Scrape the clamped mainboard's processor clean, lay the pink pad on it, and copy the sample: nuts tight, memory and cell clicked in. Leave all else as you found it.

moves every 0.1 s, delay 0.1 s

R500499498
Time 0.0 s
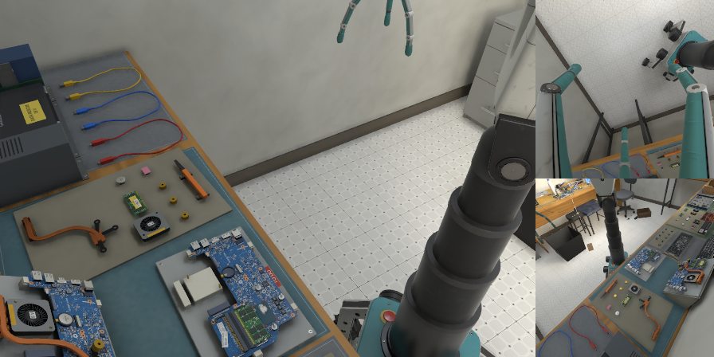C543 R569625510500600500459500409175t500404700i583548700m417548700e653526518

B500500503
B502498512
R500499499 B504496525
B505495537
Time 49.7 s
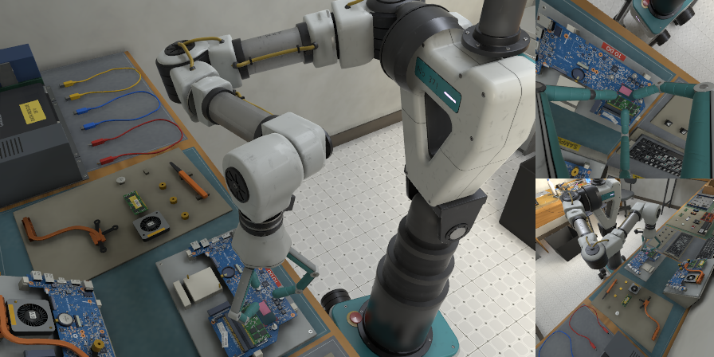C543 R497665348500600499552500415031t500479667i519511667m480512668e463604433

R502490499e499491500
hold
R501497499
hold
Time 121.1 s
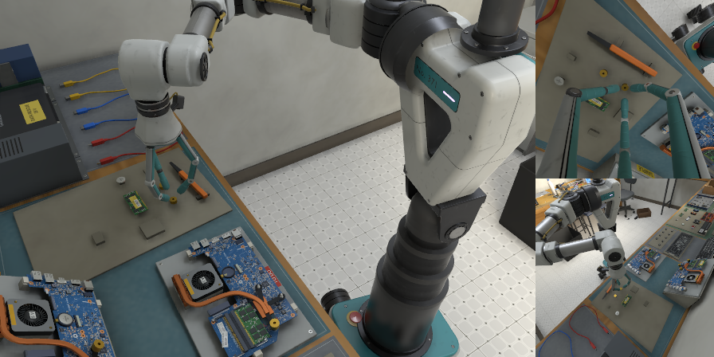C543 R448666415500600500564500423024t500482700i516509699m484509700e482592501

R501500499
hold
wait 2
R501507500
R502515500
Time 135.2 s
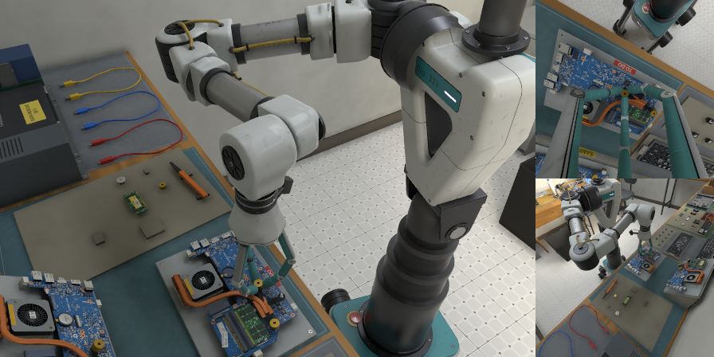C543 R495666358500600500536500407010t500489699i510505699m490506698e463600442

R502499499500579500500
R502499499500579500500
R501499499500579500500e501507501
R501499499500579500500
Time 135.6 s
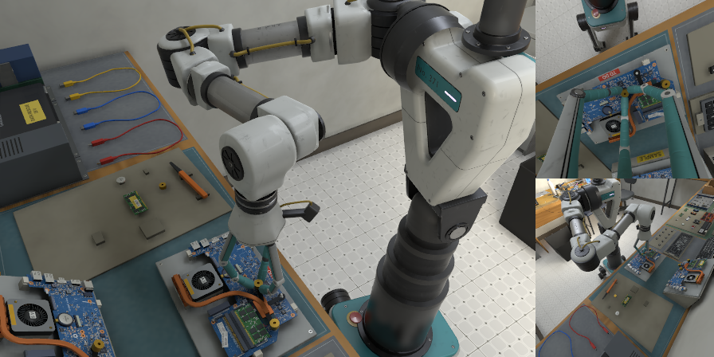C543 R495666358500600500450500414010t500489699i510505699m490506698e463603442

R501499499500579500500
R501499499500579500500
R501499499500579501500
R501499499500579501500
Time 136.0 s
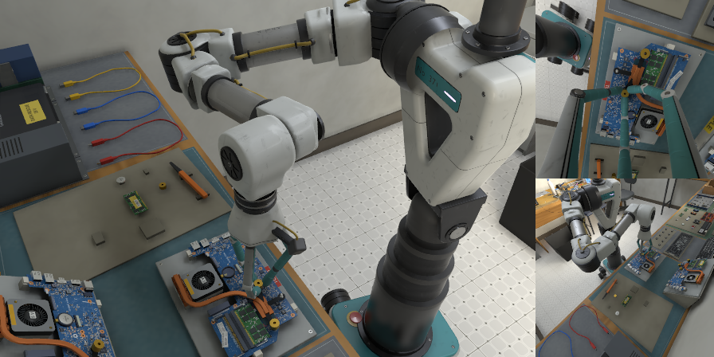C543 R495666358500600500401500485010t500489699i510505699m490506698e463606442

R501499499500575501500e501507502
R501499499500554500500
R501498499500530500500
Rt500508497i488493495m510496496
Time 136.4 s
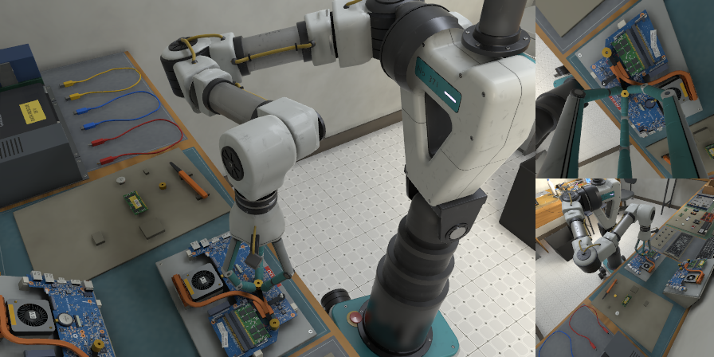C543 R495666358500600500418500557010t500489699i510505699m490506698e464608442

Rt500506498i490495496m508497497
hold
hold
Rt500503499i495497498m504498499
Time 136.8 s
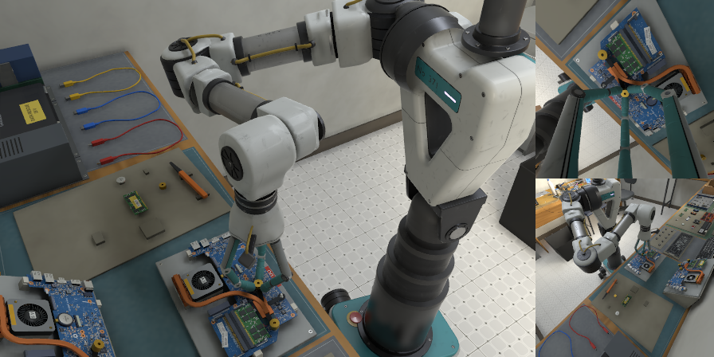C543 R495666358500600500421500562011t500489699i511506699m490507698e464608442

R501499499500495500500t500501500i500499500m500499500
R501499499500474500500t500499500i501500500m499500500
R501499500500450500500t500498500i501501500m499501500
R501499500500432500500t500498500i502501500m499501500
R502499500500425500500
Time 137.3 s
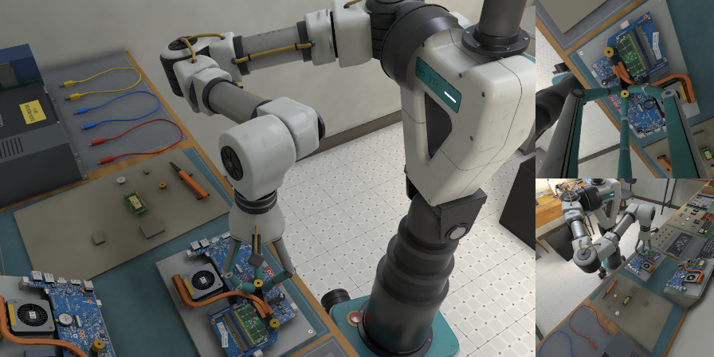C543 R495666358500600500413500549014t500487699i512506699m488507699e464608442

R501499500500422500500
R501499499500421500500t500499500i501501500
R501499499500421500500t500498500i501501500m499500500e498490503
R501500499500421500500
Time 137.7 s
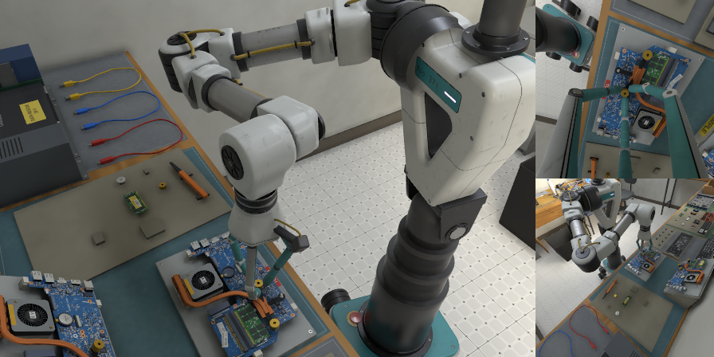C543 R495666358500600500409500458017t500486699i514507699m487508699e463605442

R501500500500421500500m498500500
R501499500500421500500t500499500
R501499499500421500500
R501499499500421500500
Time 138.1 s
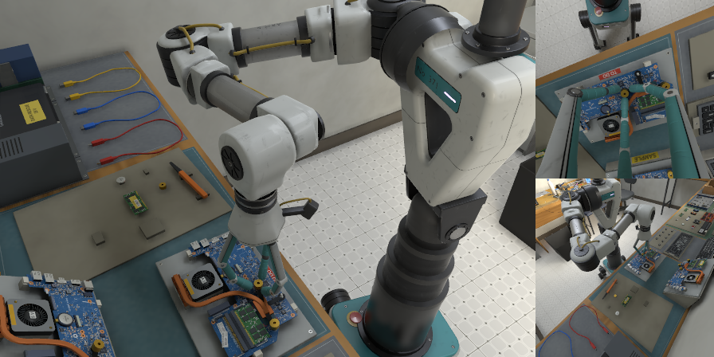C543 R495666358500600500466500406020t500484699i514508700m486508699e463603442

R501499499500421500500
R501499500500421500500e499491502
R501499500500421501500
R501499500500421501500
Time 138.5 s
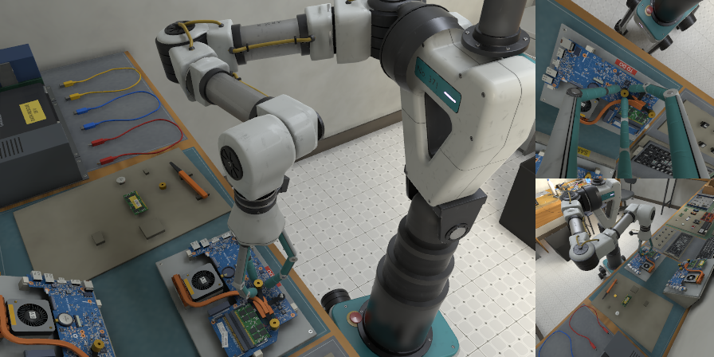C543 R495666358500600500561500421021t500483699i514508700m485508699e462600443

R502499499500421500500
R501499499500421500500
R501499499500421500500
R501499499500421500500
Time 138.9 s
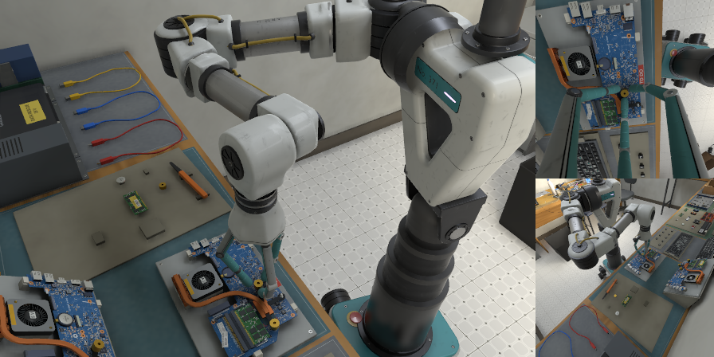C543 R495666358500600500600500498021t500483699i514508700m485508699e462598443

R501499500500421500500
R501499500500421500500e500492502
R501499500500421501500
R501499499500421501500
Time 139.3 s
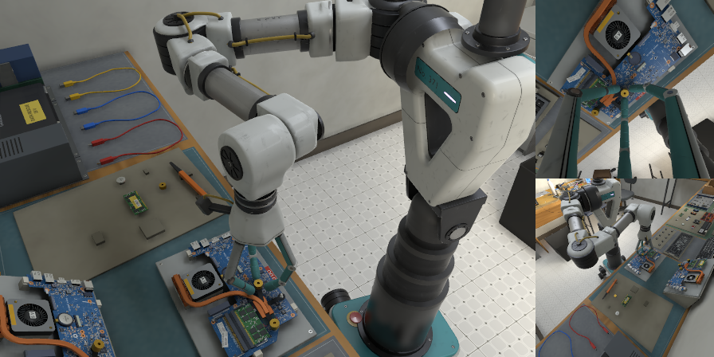C543 R495666358500600500564500577021t500483699i514508700m485508699e462596443

R502499499500421500500
R501500499500426500500
R501499499500446500500
R501499500500470500500
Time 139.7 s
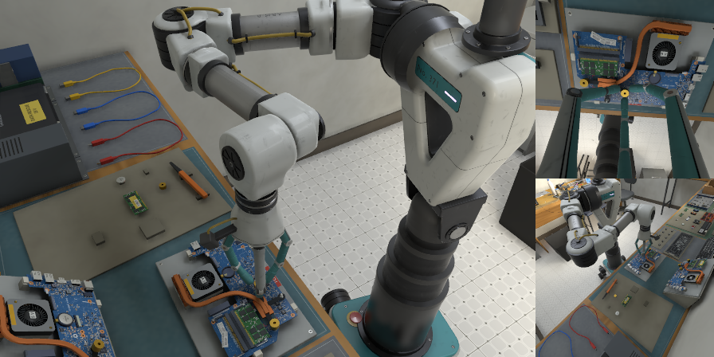C543 R495666358500600500481500598021t500483699i514508700m485508699e462594442

hold
hold
hold
hold
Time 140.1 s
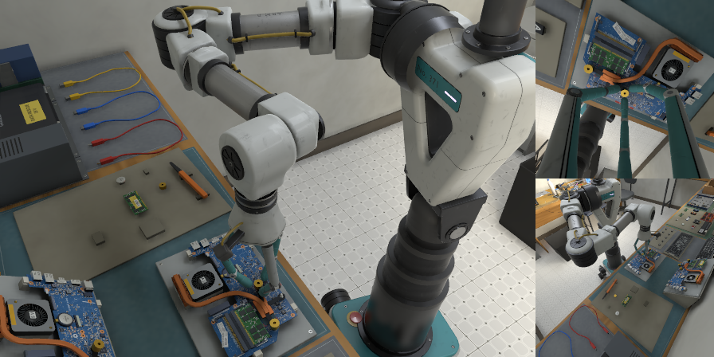C543 R495666358500600500456500590021t500483699i514508700m485508699e462594443

Rt500504500i496498500m504498500
R501500499500501500500
R501500499500502500500i496498500
R501500499500506500500t500499500i498499499
R501499499500527500500t500504499i493496497m506497498
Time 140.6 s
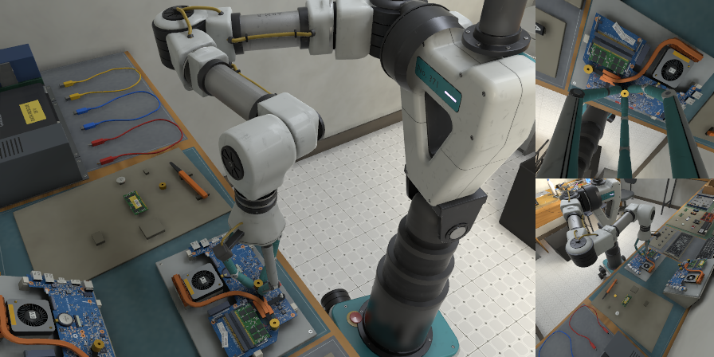C543 R495666358500600500457500590014t500487699i512507700m488506699e462594443

R502499499500550500500t500505498i492495496m507496497
R502499499500567500500t500504499i494497498m505497498
R502499499500575500500t500504499i492497498m506495498e500503502
R501499499500577500500t500505498i491496497m506494497
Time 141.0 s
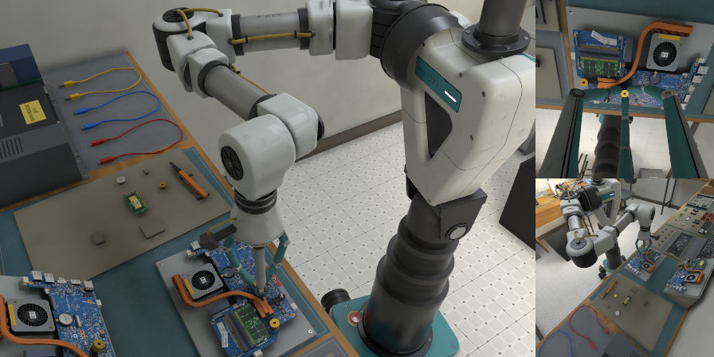C543 R495666358500600500490500599012t500488699i511505699m490507699e462595443

R501499499500578500500t500506498i489495496m508493497
R501499499500579500500t500507497i487494495m509492496
R501499499500579500500t500508497i486494494m510492495
R501499499501579500500t500509497i485493494m511491495
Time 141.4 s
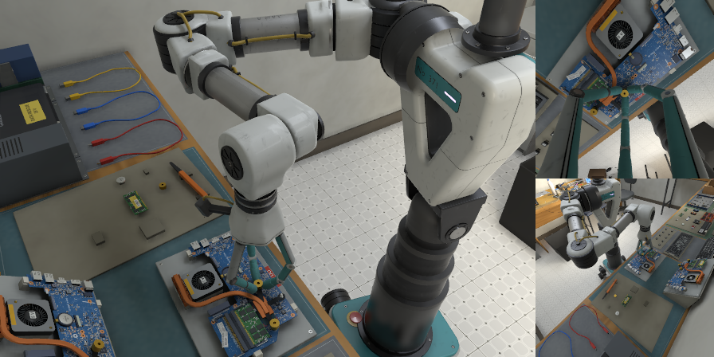C543 R495666358500600500577500564011t500488698i511505699m491507699e462596443

R501499499501579500500
R501499499501579500500i486493495
R501499499500579501500
R501499499500579501500e500504503
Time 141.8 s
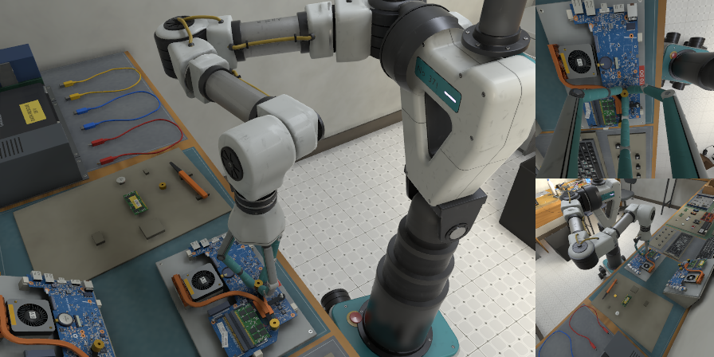C543 R495666358500600500598500480010t500488698i510506699m491506698e462599442

R501499500500579500500
R501499500500579500500
R501499500500579500500
R501499500500579500500
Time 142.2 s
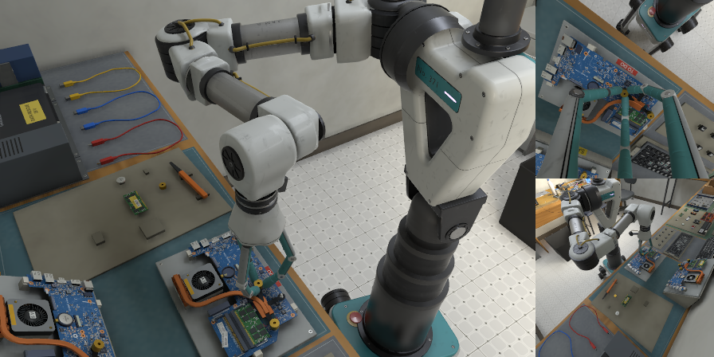C543 R495666358500600500546500411010t500488698i510506699m490507698e463600442

R501499500500579500500
R501499500500579500500m510490495
R501499500500579500500
R501499499500578500500e501506501
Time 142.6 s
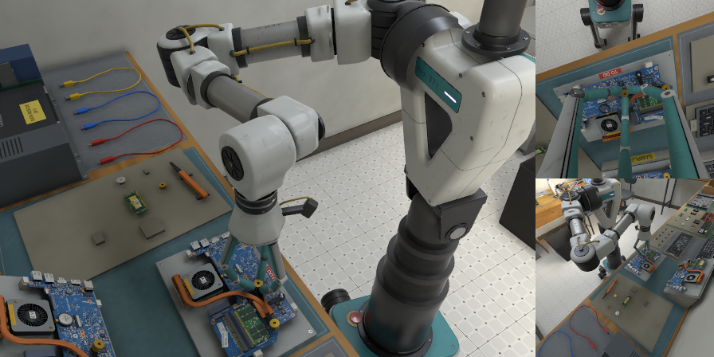C543 R495666358500600500459500409010t500488698i510506699m490506699e463603442

R502499500500578500500
R502499500500579500500
R502499500500579500500
R502499500500579500500
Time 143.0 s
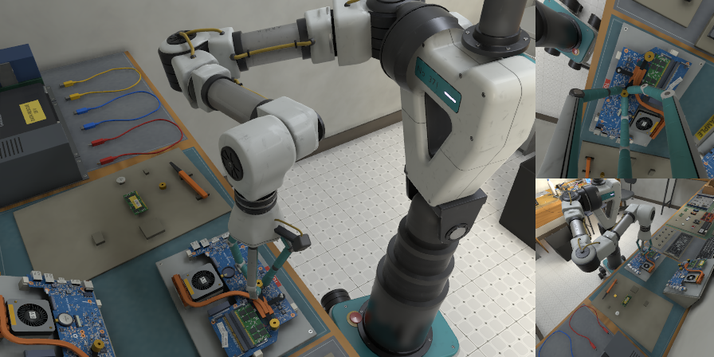C543 R495666358500600500407500463010t500488698i510506699m490506698e463606442

R502499499500575500500
R502499499500554500500
R502499499500530500500
hold
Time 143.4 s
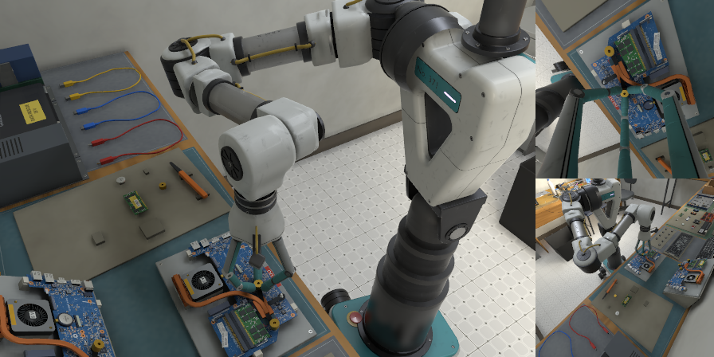C543 R495666358500600500415500553010t500488698i510506699m490506698e464609442

hold
hold
hold
Rt500504499i493496498m505496498
R502499499500495500500t500499500i500500501m500500501
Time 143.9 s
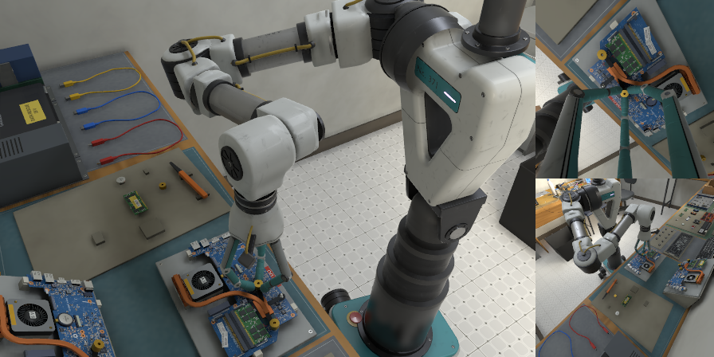C543 R495666358500600500421500562010t500488698i509506699m490506698e464609442

R502499499500474500500i501500500m499500500
R501499499500450500500t500498500i501501500m499500500
R501499499500432500500i501500499m499500499e498489503
R501499500500425500500
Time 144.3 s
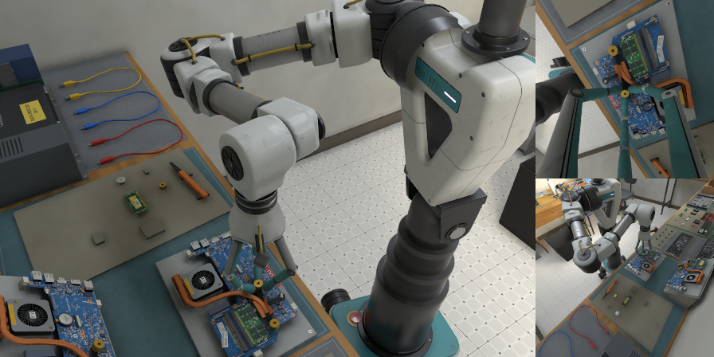C543 R495666358500600500405500532015t500486698i512507700m488507699e464609442

R501499500500422500500
R501499500500421500500
R501499499500421500500
R501499499500421500500
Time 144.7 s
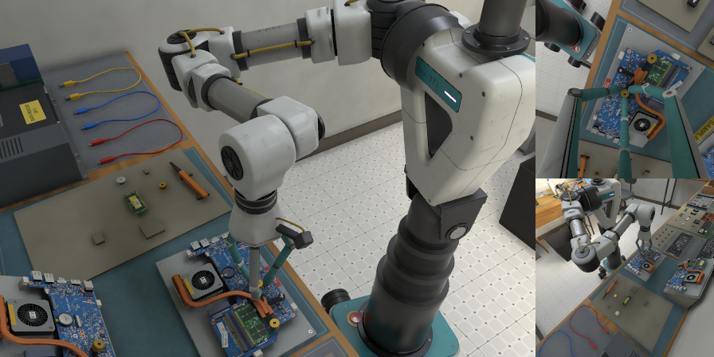C543 R495666358500600500415500448016t500486698i512507699m488507698e463605442

R501499499500421500500
R501499499500421501500
R501499500500421501500i501501500m500501500
R501499500500421500500m499501500
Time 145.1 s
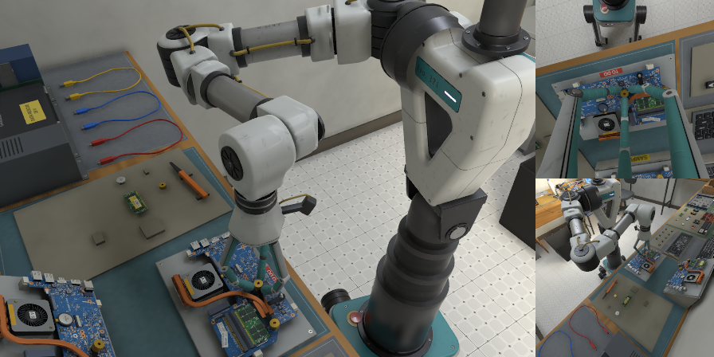C543 R495666358500600500476500403016t500486698i512507699m488507698e463603442

R501499500500421500500e499491502
R501499499500421500500t500499500i501501500
R501499499500421500500t500498501i501500500m499500501
R501499499500421500500
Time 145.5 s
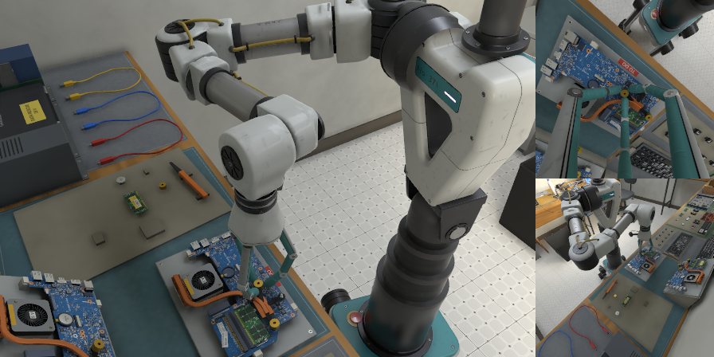C543 R495666358500600500561500421018t500486698i513508699m487508699e462600443

R501499500500421500500m499500501
R501499500500421501500t500499500i501500500
R501499500500421501500
R501499499500421501500
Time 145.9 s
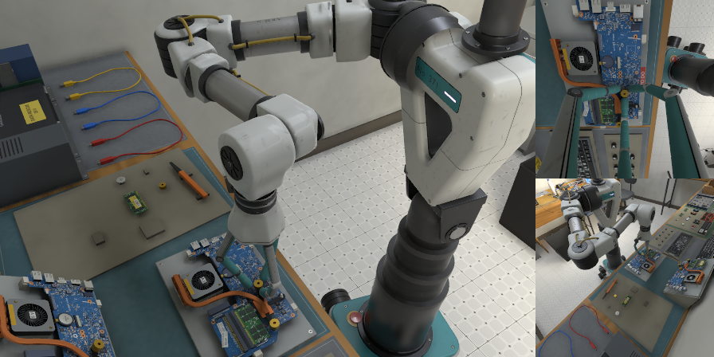C543 R495666358500600500600500509020t500483699i514508699m486508700e462598443

R502499499500421500500e499491501
R502500499500421500500
R501499499500422500500
R501499499500421500500
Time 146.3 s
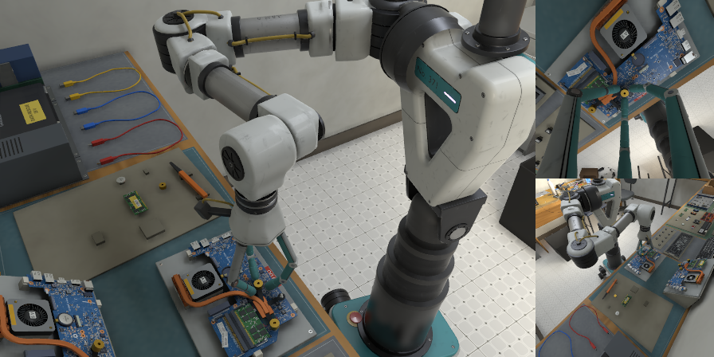C543 R495666358500600500564500577021t500483699i515508699m485508700e462596443

R501499499500421500500
R501499500500425500500
R501499500500446500500
R501499500500470500500
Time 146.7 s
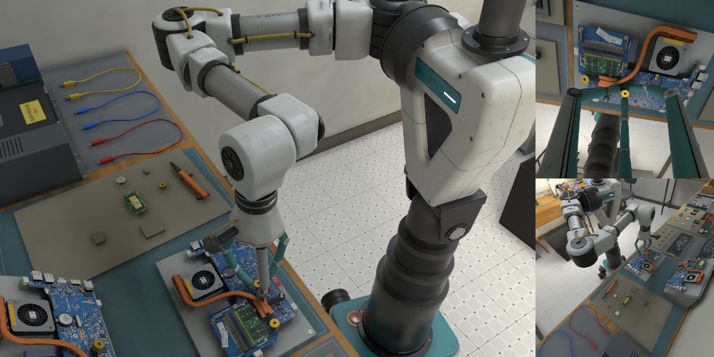C543 R495666358500600500472500596021t500483699i515508699m486508700e462594442

hold
hold
hold
hold
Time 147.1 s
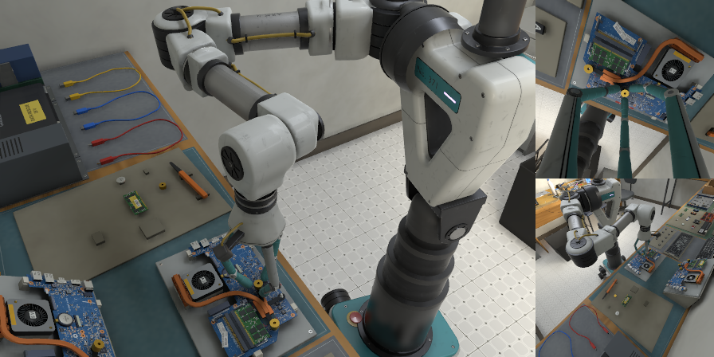C543 R495666358500600500456500590021t500483699i515508699m485508700e462594443

Rt500504500i496498500m505498500
R501500499500501500500
R501500499500502500500t500504500m504498500
R501500499500506500500t500501500m502498499
R501499500500527501500t500505498i493496497m508495496
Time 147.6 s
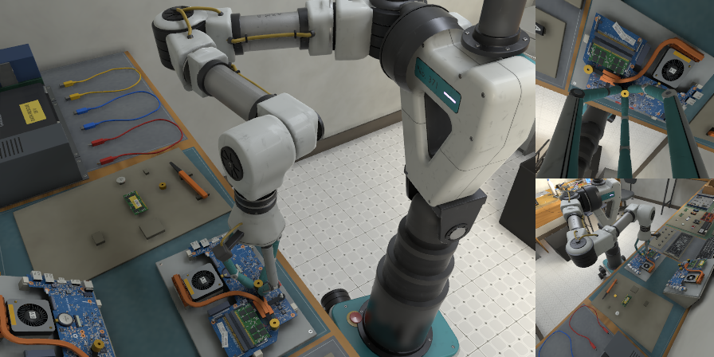C543 R495666358500600500457500590014t500487699i512507699m489507700e462594443

R501499500500550501500t500509496i488493495m513492494
R501499499500567500500t500510496i486493494m514492494e501502502
R501499499500575500500t500507498i488496496m511493496
R501499499500578500500t500505499i491498497m508494497
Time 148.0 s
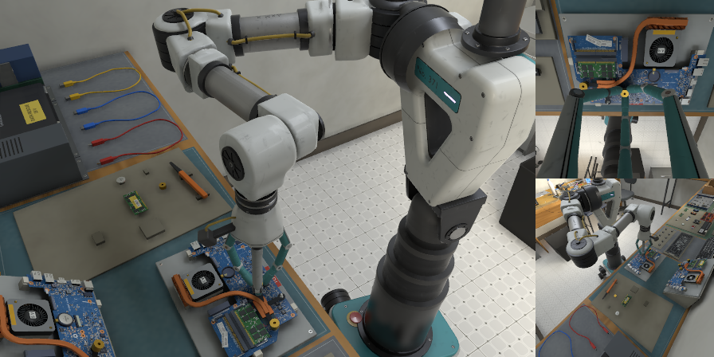C543 R495666358500600500499500600011t500488698i511504698m491506699e462595443

R501499499500579500500t500506498i489497496m509492496
R501499499500579500500t500508497i487497496m511491495
R501499499500578500500t500509497i486496495m513491494
R502499499500578500500
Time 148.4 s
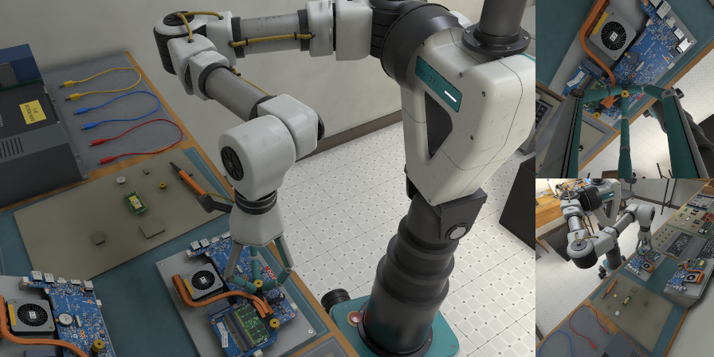C543 R495666358500600500577500564011t500488698i511505698m490506699e462596443

R502499499500579500500i486495495
R502499499500579500500e500504501
R501499499500579500500
R501499499500579500500
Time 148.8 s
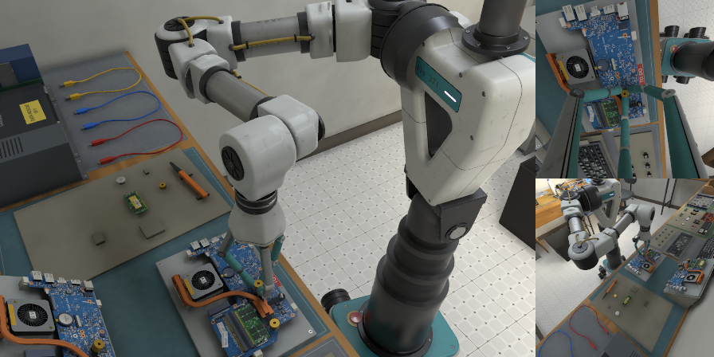C543 R495666358500600500598500480010t500488698i511505698m491506699e462599443

R501499499500579500500
R501499499500579500500
R501499499500579500500
R501499499500579500500
